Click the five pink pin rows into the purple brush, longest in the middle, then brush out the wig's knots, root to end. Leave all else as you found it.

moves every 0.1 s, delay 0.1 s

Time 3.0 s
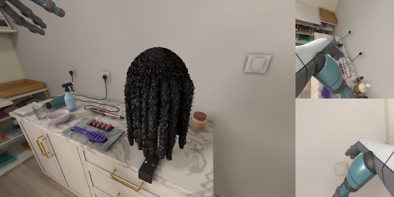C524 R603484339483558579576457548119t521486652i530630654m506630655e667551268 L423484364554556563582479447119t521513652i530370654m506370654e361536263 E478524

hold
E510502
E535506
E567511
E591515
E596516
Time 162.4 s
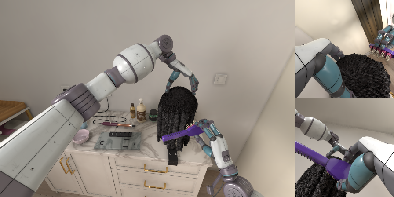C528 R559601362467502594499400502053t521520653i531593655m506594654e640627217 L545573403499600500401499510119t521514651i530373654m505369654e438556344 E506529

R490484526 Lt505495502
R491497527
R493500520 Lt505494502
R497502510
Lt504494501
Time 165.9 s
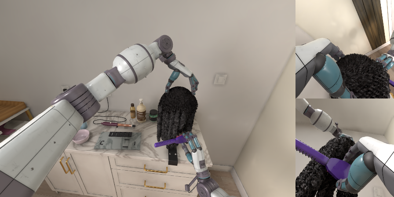C528 R553638379467488594505401490053t522520653i528593655m505593654e620643236 L545573404499600500400499509119t522514650i530373654m505369654e438556344 E506529

R502553494484500495500
R505548484484500495500t503548485i501468491 Lt500495501
R509532471487500496500 L498509502500499500500
R514506460494500498500 L499509501500498500500
R512477464500500500500e524482468 L499509501500496500500
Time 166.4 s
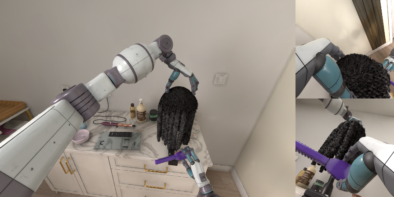C528 R555666374467517593497401516053t522519653i530593655m506593654e623642226 L545573403499600500400499509119t522514650i530373654m505369654e438556344 E506529

R506458478503501501500e519484479 L499509502500494500500
R500446493505502502500e512489488 L498509503499493500500
R497445498505502502500 L498509503499492500500t504495502
R497444500505502502500 L498509503500492500500i498514503
R498444500505502501500 L498509502500492500500t505494502
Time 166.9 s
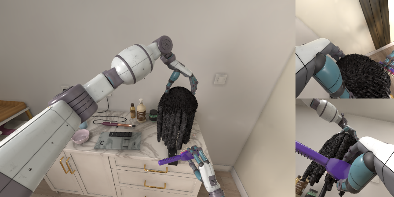C528 R558646361469514594498401514053t521520653i530593655m506593654e632636215 L545573404499600500400499499119t519514650i531374654m505369654e436557344 E506529

R498444500505502501500e504497498 L497509502500493500500
R497444500505502501500 L497509502500495500500
R496444500505501502500 L498509503t506495501i498514503
R497444499505501502500 L498509503499498500500
R497444500505502502500e495504504 Lt506495501
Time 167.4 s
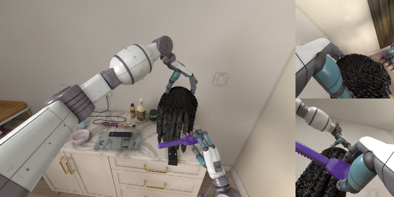C528 R556619361472507596499400507053t521519653i530593655m506593654e632635213 L545573403499600500400499491119t520514651i530373654m505369654e434557344 E506529

R497444501505502502500 L498509502i498515503
R495455509504502501500 Li498515503
R493475521503501501500
R492492528
R494499524
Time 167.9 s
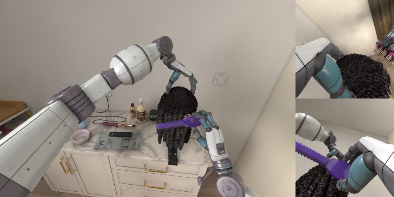C528 R554592364475499597502400500053t521520653i530593655m506593654e627640219 L545573404499600500400499491119t521513650i529373654m505369654e434557344 E506529

R496501515 Lm501501500
hold
L498509502500499500500
hold
Li500515503
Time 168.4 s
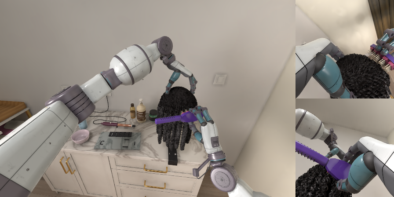C528 R553591370475498597502400498053t521520653i530593655m506594654e624641225 L544573404499600500400499490119t521514650i528373654m506370654e433557344 E506529

Rt506548485
R499504505500500500500 Li500515503
R500505501502501500500 L498510503
R500509499504501501500 Li500515504m500500501
R500514499506500502500 L498510502
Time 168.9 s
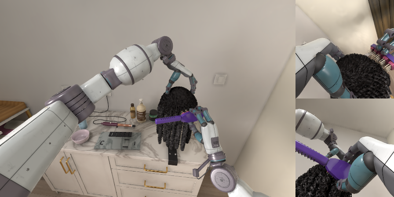C528 R553591370476497597502400497053t521520653i530593655m506593654e625641224 L545573404499600500400499490119t522514650i529373654m506370654e434557344 E506529

R500518501507500502500 Li500515503m499501501
R500519503507500502500
R499518503508500502500 Li500515503
R499517504508500502500 Lm500501500
R498517506507500502500
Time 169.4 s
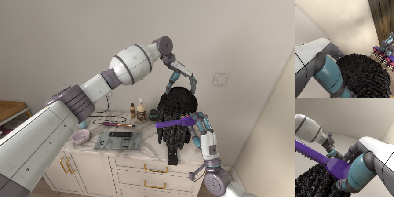C528 R553597369476484596505401485053t521520653i530593655m506594654e625641227 L545573404499600500400499490119t522514650i530373654m506369655e434557344 E506529

R498517507506500502500 Lt504495501
R498518508506500501500
R497518511507500501500
R497520515507500502500e488505520
R495523519505500502500
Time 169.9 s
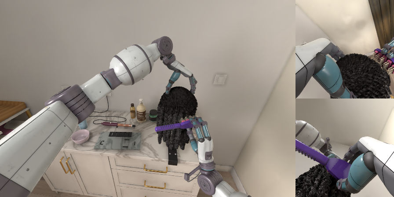C528 R553603369477467592509406468053t521521653i530594655m506595654e620643233 L545573404499600500401499490119t522513650i529372654m506369655e433557344 E506529

R495525520503500501500
R495528520500500500500 Lm500502499
R496529520496500499500
R496530519491500498500
R496531514487500497500
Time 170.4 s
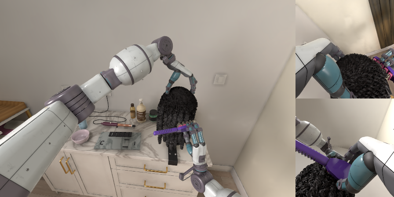C528 R552614374477461589510408462053t521520653i530593655m506594654e614646240 L545573404499600500401499490119t521514650i529373654m506370654e433557344 E506529

R498535506485500496500 Li500515503
R500540502484500496500e508499484 Lm500501501
R501547500484500496500e507499485
R500552500484500497500e504501486 Lm500500501
R500554499485500497500 Li499515504
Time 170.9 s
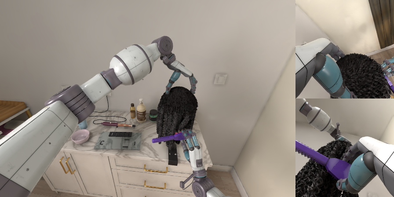C528 R551635378476486596504401486053t521520653i530593655m506594654e615646235 L545573404499600500401499490119t523514650i531373654m506370654e433557344 E506529

R500553498485500497500
R501552496485500496500
R503546488486500496500
R507534474487500497500e514494471 L499510501499498500500i499515503
R509513463491500498500e520490464 L499510501499495501500
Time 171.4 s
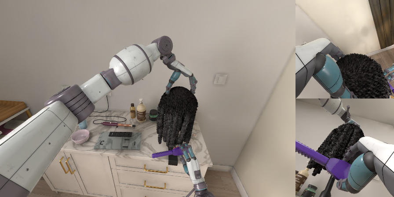C528 R551660377476510597499401510053t521520653i530593655m506594654e616647227 L545573404500600500400500490119t523513650i530372654m506370655e433557343 E506529

R509487463498501500500e520488465 L498510501500494501500t503495501m501500500
R505466472503501501500 L498510501500493500500
R501453487504501501500t505550484i499465490m500479495 L498510502500492500500
R498448497504501501500 L498510502499492500500i498515503
R497446500505502501500e503498495 L498510502500492500500t504496501
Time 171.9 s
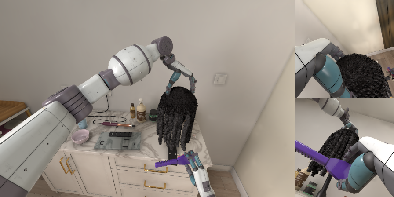C528 R554657360477517596498402517053t521520653i530593655m506594654e624642212 L545573404500600500402500482119t521513650i531373654m506370654e431557343 E506529

R497446500505502501500e501499497 L498510501500493500500
R497446500505502501500e499500498 L498510501500494500500t504496501m500501500
R497446500505502501500e497502499
R497447500505502501500e496504500
R497447500505502501500e494506502
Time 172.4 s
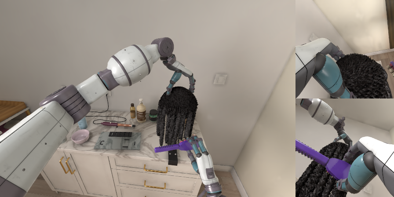C528 R553629360480510598499400510053t521520653i530593655m505593655e624642210 L545573404499600500404500472119t521513650i530373654m506370654e430557343 E506529

R497446500505502502500
R497446500505501502500
R496447501505501501500 Li498515503
R496457509504502500500e486510517
R495477521503501501500e486508526
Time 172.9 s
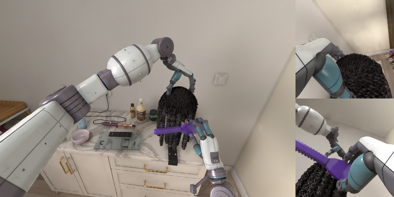C528 R552600360483502599501400502053t521520653i530593655m505593655e619646211 L545573403500600500404500472119t521513650i530372654m506370654e430557343 E506529

R495493528e489505528
R496501525e493503522 Lm500501501
R498502515
R499502506
L498510502499499500500
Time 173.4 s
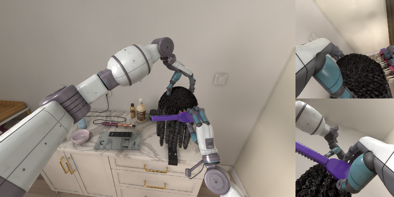C528 R550591369484498599502400498053t521520653i530593655m505593655e614649222 L545573404499600500404499472119t522513650i529372654m505370655e430557343 E506529

L498510502
hold
hold
hold
R499503502502500500500 Li500515504m501501500
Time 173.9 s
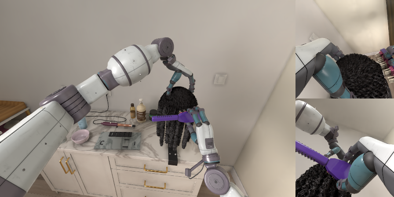C528 R550591369484498599502400499053t521520653i530593655m505593655e613649222 L545573404499600500404499471119t522513650i529372654m505369655e430557343 E506529

R500506499504500499500
R500512499506500500500
R500517500507500501500
R500518502508500501500
R499517502509500501500
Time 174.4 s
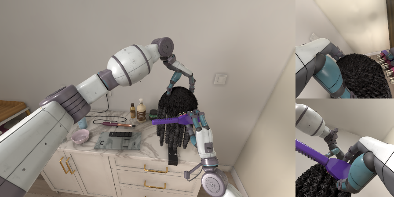C528 R550595368485491598502400491053t521520653i530593655m505593655e617647223 L545573404500600500404500471119t522513650i530372654m506369655e430557343 E506529

R499515503509500502500 Lm501502499
R499514504508499502500
R499513505508499501500
R499514506508500501500
R499515509508500502500 Lm500501501
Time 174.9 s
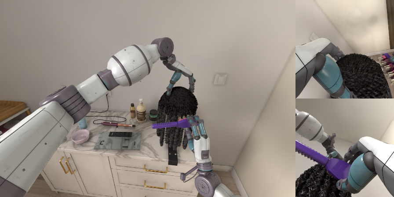C528 R550601368484476596504403476053t521520653i530593655m505593655e618646229 L545573404500600500404500471119t522513650i529372654m506370654e430557343 E506529

R498519512508500502500
R498521514507500501500
R497525515504500501500
R498528515500500500500e491503512
R498531515495500500500e494502506
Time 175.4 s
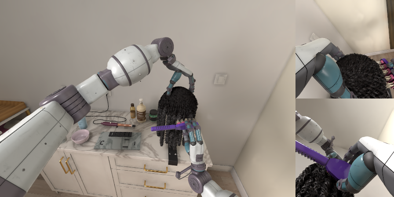C528 R549610372485461591505408461053t521520653i530593655m505593655e611648237 L545573404500600500404500471119t523513650i529372654m506370654e430557343 E506529

R499530513490500499500e499501497
R499530510486500499500e502501489 Li500515503
R500539506483500498500 Lm500501501
R500546503483500497500
R500553500483500497500
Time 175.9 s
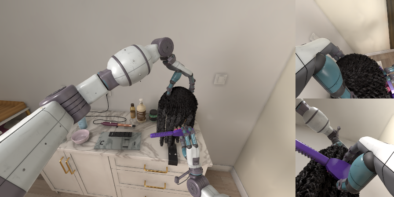C528 R549627378484477596504403477053t521520653i530593655m505593655e610649236 L545573404500600500404500471119t523513650i530372654m506370654e430557343 E506529

R499554500484500498500e500503485
R499555499485500498500e499503487
R500554498485500498500e499503487
R502551488483500498500e502502478 Lt502496501m499501500
R503541477484500498500e508499469
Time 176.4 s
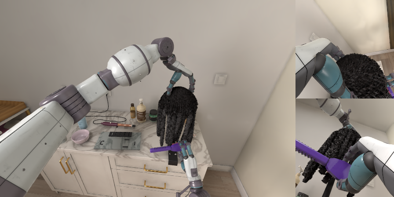C528 R549656377484505599500400505053t521520653i530593655m505593655e610651228 L545573404500600500404500471119t523513650i530372654m506370655e430557343 E506529

R505518463490500498500e514495461 L498510501500498500500
R506492458497501499500e517491460 L498510501500497500500
R504467469502501500500 L498510501500495500500
R501451486505501501500 L498510501500493500500e493501499
R497444497505502501500 L497510502499492500500e492500499
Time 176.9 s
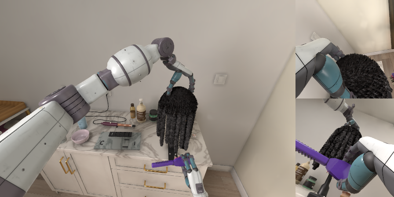C528 R551661361485519597498402519053t521520653i530593655m505593655e616648210 L545573404500600500405500468119t521513650i530373654m506370655e429557343 E506529

R496444500505502501500 L497510502499492500500
R497443500505502501500 L497510501500492500500m500501500
R498444500505502501500e497502499 L497510501500492500500
R497444500505502501500 L498510501500494500500t505496501m500501500
R496443501506502500500 L498510501500496500500m500501500
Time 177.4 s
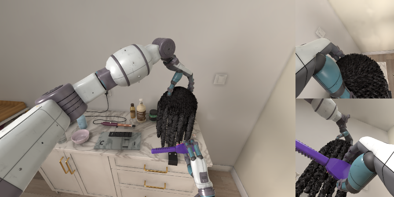C528 R550634359488511599499401511053t521520653i530593655m505593655e615648207 L545573404500600500409500458119t521513650i531372654m506369654e427556343 E506529

R496444500505502500500
R497444500505502501500e487508507 L497510501499498500500
R497444500505502501500
R497446504506502501500 Li498516503
R496465515
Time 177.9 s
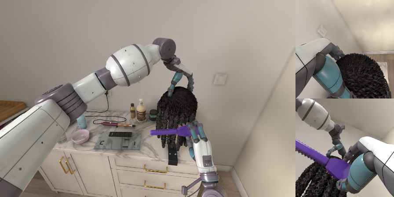C528 R548601359492502600500400502053t521520653i530593655m505593655e608653209 L545573404499600499411499454119t521513650i531372654m506369654e427555343 E506529

R496484527
R497497528501500500500 Li498516504m500502501
R498500520 L498510501
R499501510
hold
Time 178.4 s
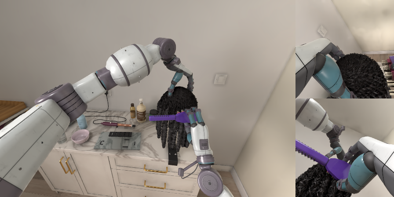C528 R547592369493498600500400498053t521520653i530593655m505593655e602656221 L545573404499600499411499454119t523513650i530372654m506369655e427555343 E506529

hold
Lm501503500
hold
hold
hold
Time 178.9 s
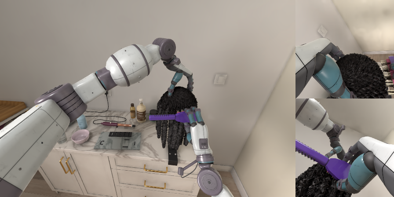C528 R547592370493499600501400499053t521520653i530593655m505593655e601656221 L545573404500600500411499454119t522513650i529372654m505369654e427555343 E506529

hold
hold
Li500516503
hold
Lm501503501
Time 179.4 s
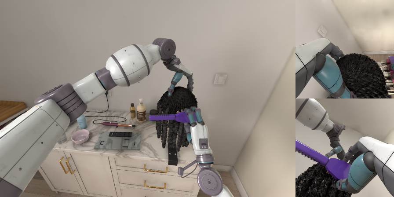C528 R547592370493499600501400499053t521520653i530593655m505593655e601656221 L545573404500600500411499454119t522513650i530372654m505369654e427555343 E506529

R499502502501500500500 Li499516504
R499503500503500500500 Lm501503501
R499507500505500500500
R499513500507500500500 L498510501
R500518501508501500500
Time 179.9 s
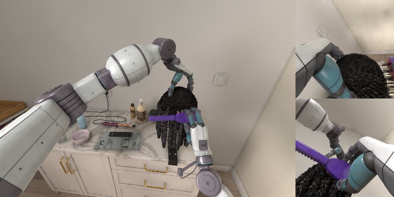C528 R547593369493495600501400495053t521520653i530593655m505593655e604655222 L545573404500600500411499453119t523513650i530372654m506369655e427555343 E506529

R500519502509500501500 Lm501503500
R499516503509500501500
R499513503509500500500 Lt503496501
R499512503508500500500
R499511503509500501500
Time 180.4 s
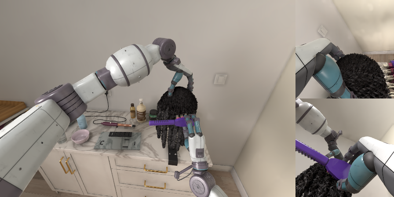C528 R547600369493479598501402479053t521520653i530593655m505593655e610651226 L545573404500600499411499454119t523513650i530372654m506370654e427555343 E506529

R499513505509500501500e498499516
R498517508509500500500e496499518
R499519511507500500500e493501518
R499522513505500501500e490502516 Lm500502501
R498526513
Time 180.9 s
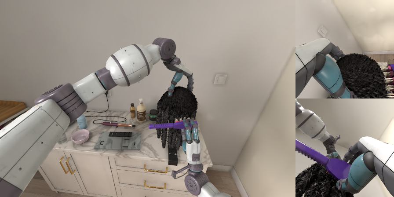C528 R547607371493464593501407464053t521520653i530593655m505593655e608651234 L545573404500600499411499453119t523513650i530372654m506370654e427555343 E506529

R498529514498500500500
R499531514493500499500
R499531512488501499500 Li498516503
R499534509484501499500 Lm500503500
R499542505483500499500e502503482
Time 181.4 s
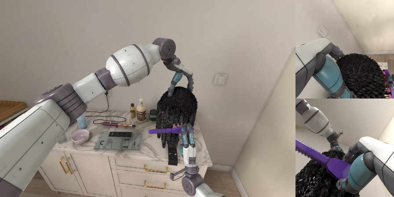C528 R546621377493468595501405468053t521520653i530593655m505593655e604652237 L545573404500600500411500453119t523513650i530372654m506370655e427555343 E506529

R500548502483500500500e503503482
R500553500483500500500
R499555499484500499500
R499555499485500499500 Lt502496501
R500553493484500499500
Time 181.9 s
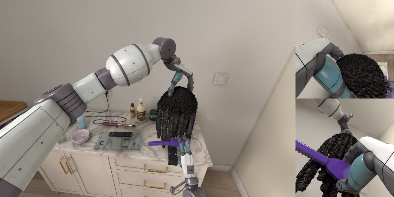C528 R546647377493497600500400497053t521520653i530593655m505593655e604654228 L545573404500600499411499454119t523513650i529372654m505370654e427555343 E506529

R500548482483500499500e503501472
R502530469486500499500 L497509500500498500500m501502500
R502504459494500500500 L497509500500497500500i499515503
R502478462500500500500 L497510501500495500500
R499458477504501500500 L497509501500493500500m500502501
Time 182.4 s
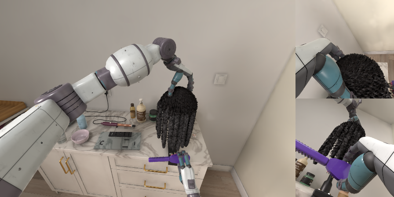C528 R547666365493520598499402520053t521520653i530593655m505593655e605654212 L545573403500600499412499452119t522513650i530372654m506370654e427555343 E506529

R498447492505502500500e503498490 L497509501500492500500
R496444499505502500500e499500496 L497509501500492500500t504496501m500502501
R497443501505502500500e496501499 L497509501500491500500
R496444500505502501500e493503500 L497509501500491500500t504496501
R497444500505502501500e491505501 L497509500500493500500
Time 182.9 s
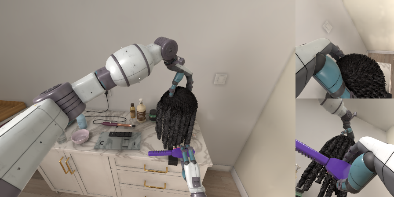C528 R546640359496513599499401513053t521520653i530593655m505593655e606654205 L545573404500600500418499442119t522513650i530372654m506369655e426555343 E506529

R497445500505502500500 L497510500500495500500t504496501
R496444500506502500500 L497509501500496500500
R496444500506502500500
R496443500505502500500e482509511
R496444501505501500500e480509514 L497509500m500503500
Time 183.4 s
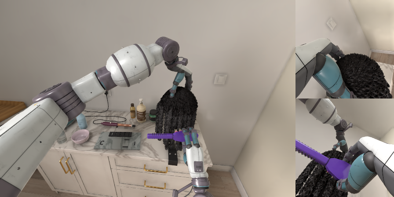C528 R544610359500504600500400504053t521520653i530593655m505593655e599658207 L545573404499600500423499437119t522513650i530372654m506369655e426554343 E506529

R497455509504501500500e480508520
R499475522503501500500e485506529
R499491528e494502530
R500499524
R500500515 L497509500i498516504
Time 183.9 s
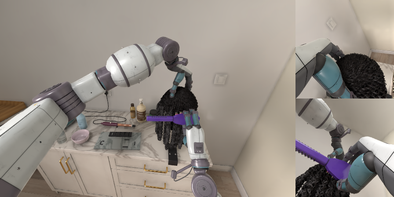C528 R544592366502499600499400499053t521520653i530593655m505593655e590661218 L545573404499600500423499437119t522513650i530372654m506369654e426554343 E506529

hold
hold
hold
hold
hold
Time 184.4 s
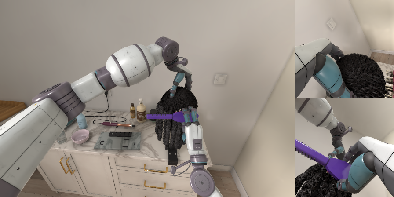C528 R544591369502498600499400498053t521519653i530592655m505593655e590661221 L545573404500600500423500437119t522512651i529371654m505369654e426554343 E506529

R499503502502501501500 L497510501
R499506500504501501500 Lm501504501
R499512500506501501500
R500517500507500500500
R500518501508500500500
